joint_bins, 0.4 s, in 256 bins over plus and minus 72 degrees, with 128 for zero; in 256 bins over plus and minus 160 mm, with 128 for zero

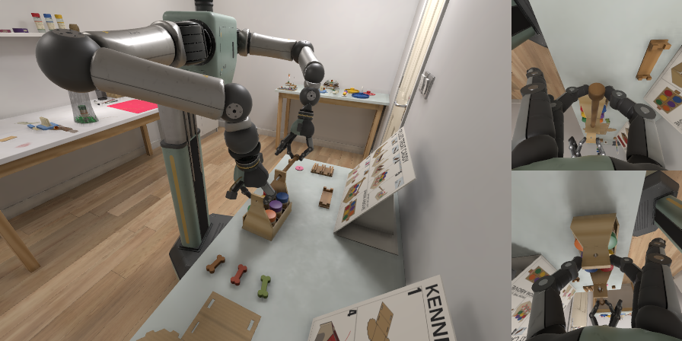R joints 97 102 -113 121 -65 6 -53, 334 -427 152, 11 32 -94, -94 33 0, 36, tips 0 -29 145, 23 84 143, 0 25 146, -23 81 144. L joints 84 7 -100 92 -63 1 -25, 442 -115 144, -9 -29 -95, 95 -32 0, 18, tips 0 19 143, 23 -85 143, 0 -17 145, -23 -77 145. Torso joints 820. Base. Camera 421 -958 566, -15 85 -51, 98 18 2

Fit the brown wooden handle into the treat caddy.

128 127 128 129 129 127 130 43 128 127 128 128 128 128 128 130 129 128 127 129 128 128 128 128 128 128 128 7 128 128 128 128 128 128 128 128 128 128 128 128 128 128 128 128
